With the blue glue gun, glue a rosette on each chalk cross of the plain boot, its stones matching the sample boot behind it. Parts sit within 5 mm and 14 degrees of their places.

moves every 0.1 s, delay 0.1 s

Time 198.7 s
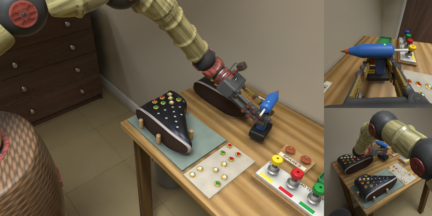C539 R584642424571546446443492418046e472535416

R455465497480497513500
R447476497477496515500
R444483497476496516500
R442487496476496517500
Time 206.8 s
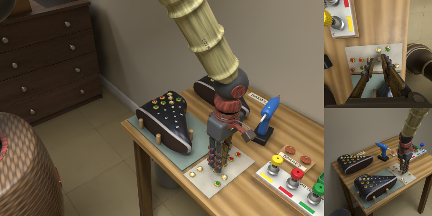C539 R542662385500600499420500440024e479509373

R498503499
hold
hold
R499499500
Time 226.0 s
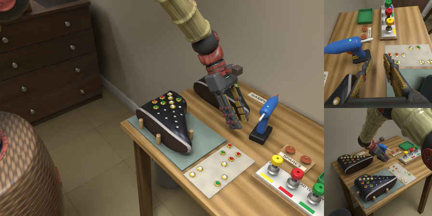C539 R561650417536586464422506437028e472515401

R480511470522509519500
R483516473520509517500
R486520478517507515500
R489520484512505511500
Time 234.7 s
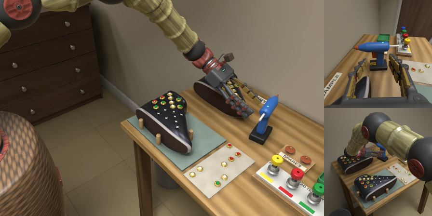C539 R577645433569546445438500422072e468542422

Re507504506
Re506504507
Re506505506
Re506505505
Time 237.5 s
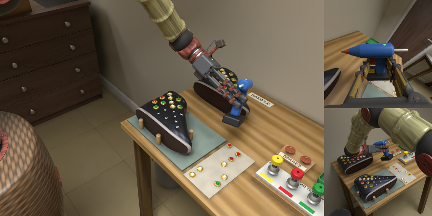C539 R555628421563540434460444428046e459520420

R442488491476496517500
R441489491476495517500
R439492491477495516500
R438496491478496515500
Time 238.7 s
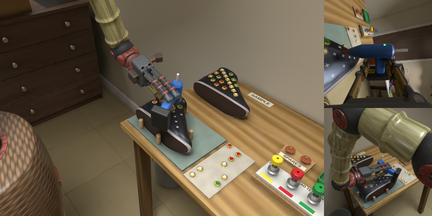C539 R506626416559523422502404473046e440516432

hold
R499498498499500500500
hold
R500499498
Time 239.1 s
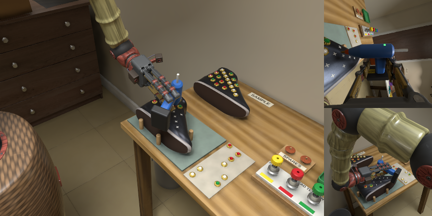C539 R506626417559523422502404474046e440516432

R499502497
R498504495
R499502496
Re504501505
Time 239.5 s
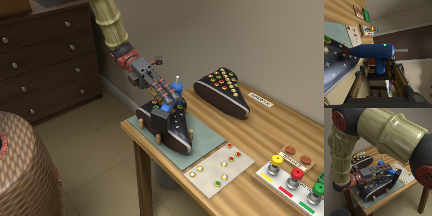C539 R506628416559522422502403474046e440517433

hold
R499498499500500500490
hold
hold
hold
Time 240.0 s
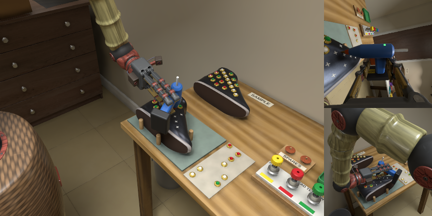C539 R506628416559523422502404474046e441516433

hold
R500498499500500500490
R500498499500500500490
R499498498499500500490
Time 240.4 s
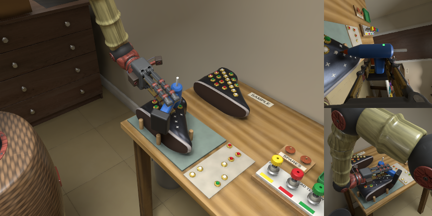C539 R506628416559523423502404473040e441516433

R499498498499500500490
R500498499500500500490
hold
hold
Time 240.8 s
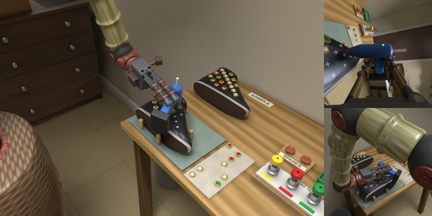C539 R506628416559523422502404474038e441517433

R499498498
hold
hold
R500497499500500500510
R500496499500500500505
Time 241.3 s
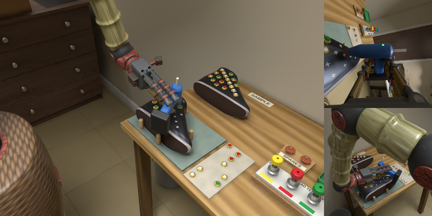C539 R506628416559523422502404474038e441516433

R499494499
R499491498
R499488498
R502486499
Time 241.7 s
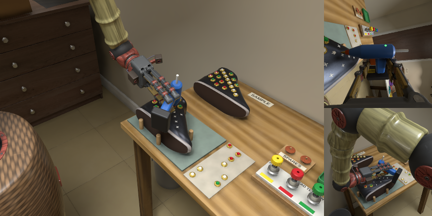C539 R506625415559523423502404474046e440514432

R516488501504502497500
R533492503509503493500
R550497505514504489500
R560500506519505486500
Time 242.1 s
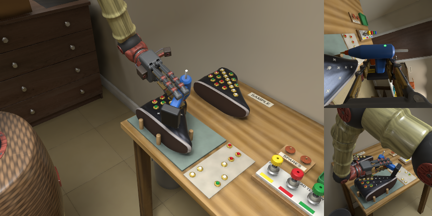C539 R519622417558527423492408462046e446513428

R565503507523505483500
R565505508524505482500
R562508508524505481500
R561509507525505481500
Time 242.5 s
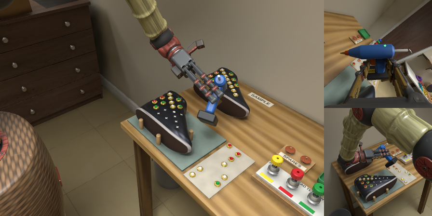C539 R548626420559537428465432436046e458519422

R561510507525505481500
R561511507525505481500
R557517507524505481500
R552523507523505482500
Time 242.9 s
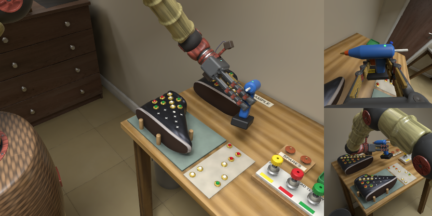C539 R574633423565544437444472422046e468530418

R539534505519504486500
R525541503514502490500
R511536501508500493500
R503524500504500496520
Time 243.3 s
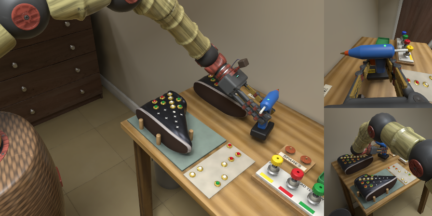C539 R587649425569545443438498422046e475547417

R499510499502500499500
R499501499
hold
hold
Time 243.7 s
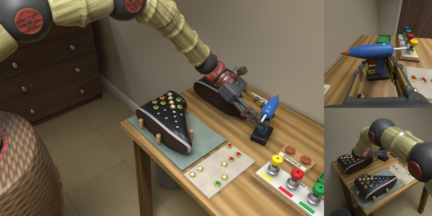C539 R587652425569545444437500422060e475549417

hold
hold
hold
R492494505
R484489511
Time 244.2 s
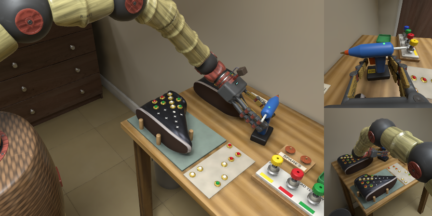C539 R587652425569545444437500422066e475549418

R475482517
R470480517502501501460
R473486507505504503460
R479494492509507506460
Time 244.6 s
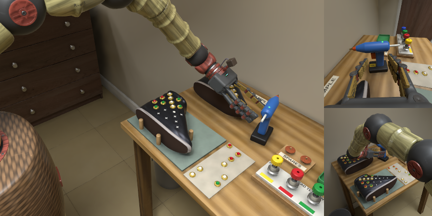C539 R576645432569547445437501422066e469539421

R482502476515510510500
R482505466520513513500
R480506461522515514464
R479507459523516515500
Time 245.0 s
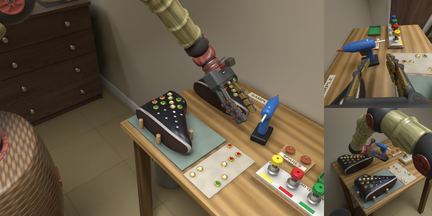C539 R568647422552568449425508434048e470524411

R478507459524517515500
R479507460524517515500
R479508460524516515500
R480510460524516515500
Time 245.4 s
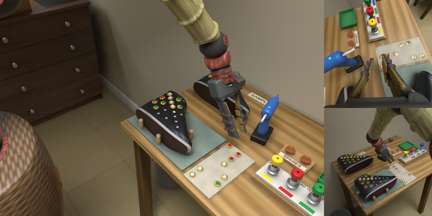C539 R558651406525591468410510458024e473512393

R482514464522515514500
R486519469519513512500
R490520479514509508500
R494518488509505505500
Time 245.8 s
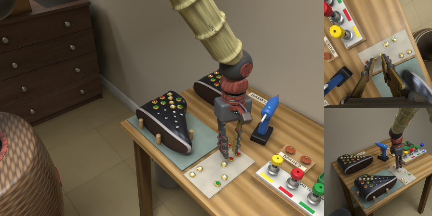C539 R551658392503600495402502479024e479512377

R496511495504503503500
R498504498
hold
hold
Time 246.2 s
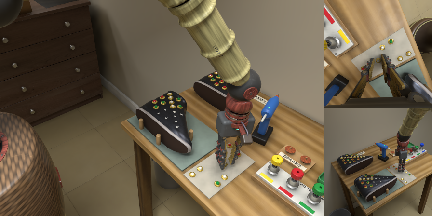C539 R550663390500600500401500483024e481515375

hold
hold
R499499500
hold
R498499501
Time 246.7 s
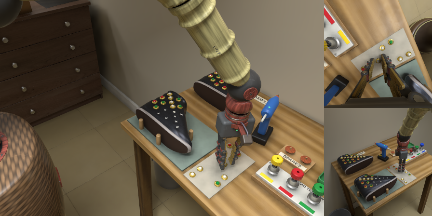C539 R550663390500600500401500483024e481515374

hold
R498498501
hold
hold
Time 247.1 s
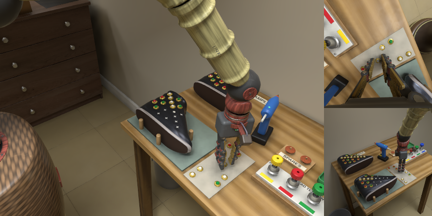C539 R549663390500600500401500483024e481515375

hold
R499502500
R499506500
R498507500
R499504500500500499491
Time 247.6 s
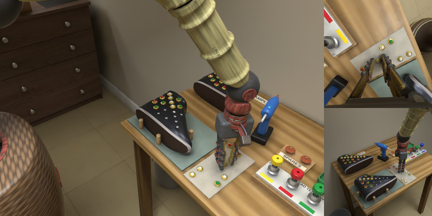C539 R549665390500600500401500483024e482517375

R499501500
R499500500
hold
hold
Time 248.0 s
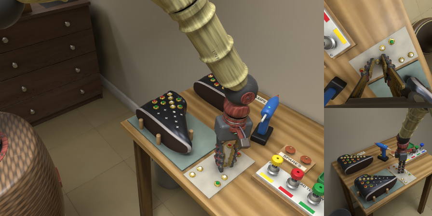C539 R549667390500600500401500483024e482517375

hold
hold
hold
hold
R498490501
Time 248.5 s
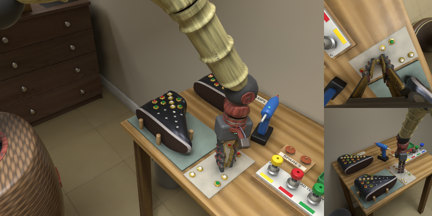C539 R549667390500600500401500483019e482517375

R497479502
R492464507500499500500
R484456514500498501500
R477452524500498501500
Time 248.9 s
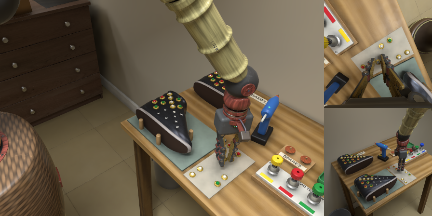C539 R547656392501600500402501482019e476507376

R469455532500498502500
R463463538500497502500
R459473543500496503500
R457484546501496503500
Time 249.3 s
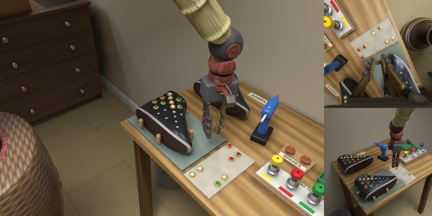C539 R534639407499600500402499478019e463494383

R456493546501497502500
R459502541501497502500
R465507534501497502500
R476510523
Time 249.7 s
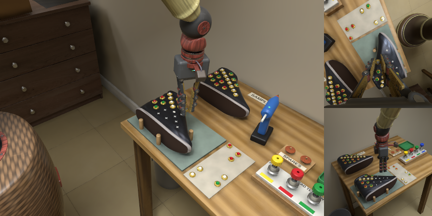C539 R516638426497600500404497474019e455492392

R487510512
R494508504
R498504500
Re509502506
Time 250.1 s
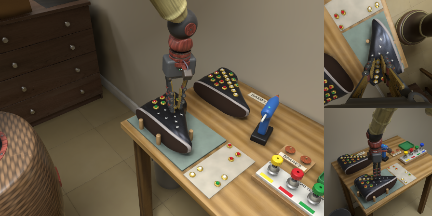C539 R511642431496600501404496473019e455493395

hold
Re508502504
hold
R499499498
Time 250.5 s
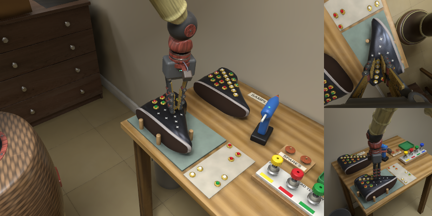C539 R511642431496600501404496473019e455493395

R500499498
R499503498
R499506499
R499506499
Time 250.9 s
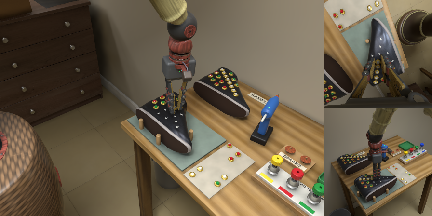C539 R511643431496600501404496473019e456494395

R499504499500500500510
R499502499500500500504
hold
R500499499
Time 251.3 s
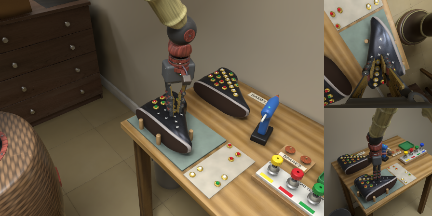C539 R511646431496600501404496473023e457495396

hold
hold
hold
hold
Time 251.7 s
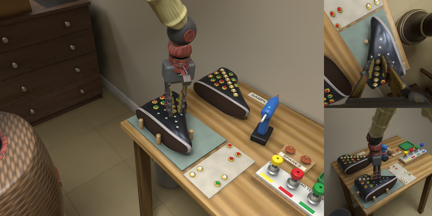C539 R511646431496600501404496473023e457495396

hold
hold
hold
R500498497
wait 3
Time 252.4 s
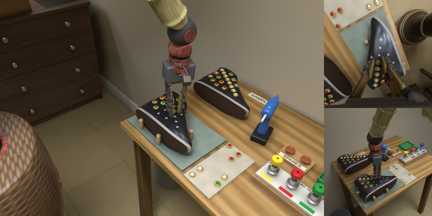C539 R511646431496600501404496473023e457495396

R500488499
R502478499499499500540
R510476500496497497540
R519483501492495494540
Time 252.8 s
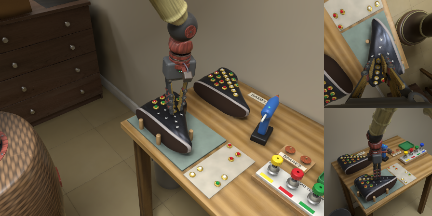C539 R512640431496600499404496472023e454492395

R532491503487492491540
R544498505482489487540
R552501507479487485540
R555501507478486483540
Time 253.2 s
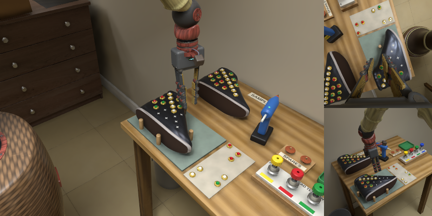C539 R528637433513597478409503459036e457500405

R555500506477486482500
R555499506477485482500
R555500506477485481500
R555503504478485481500
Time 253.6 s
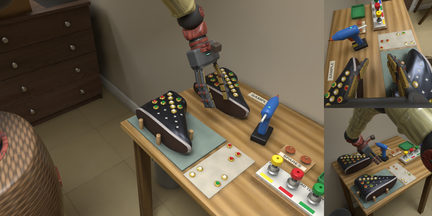C539 R553638435541578454421505439071e462518417

R551510499479486483500
R544514494482488485500
R530515491487491489500
R517511491492494492500
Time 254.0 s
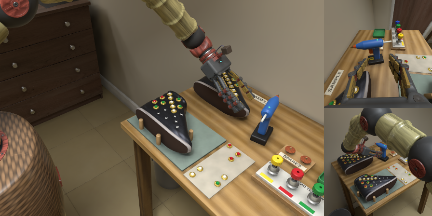C539 R574643435565552444434501424072e468538422

R507506493
R501502496499499498500
hold
hold
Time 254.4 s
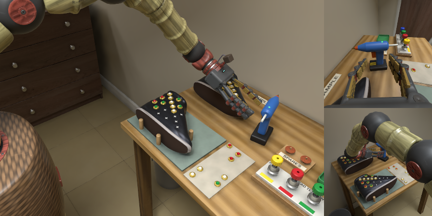C539 R577645433569545444437500422072e469541422

hold
hold
R500499498
hold
Re504504502
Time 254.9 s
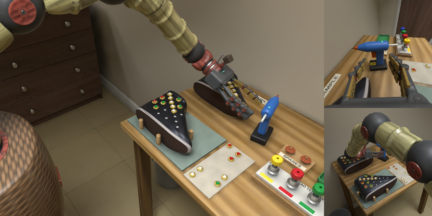C539 R577645433569545444437500422072e469541422

hold
hold
hold
R505501492500497500500
